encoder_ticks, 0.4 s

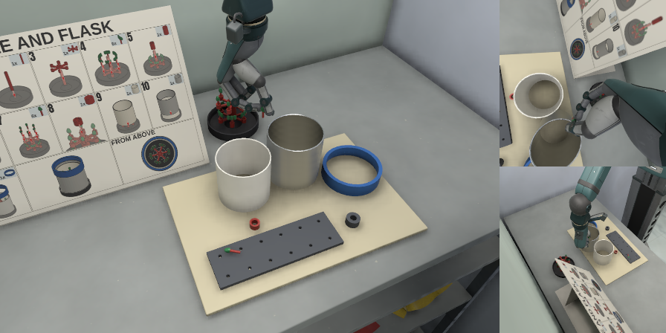R joints -15 62 69 48 -14, 619 153 135, -51 -29 -81, 71 39 -58, 4, tips 21 21 125, 20 39 113, 6 40 64. Torso joints 817. Base. Camera 131 447 573, 61 -34 -72, -50 -87 -1
1881,2755,2832,2589,1886,4,21,21,125,20,39,113,6,40,64,817,0,0,2048

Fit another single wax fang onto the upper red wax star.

1943,2822,2721,2614,2297,2,21,22,125,20,39,113,6,40,64,817,0,0,2048
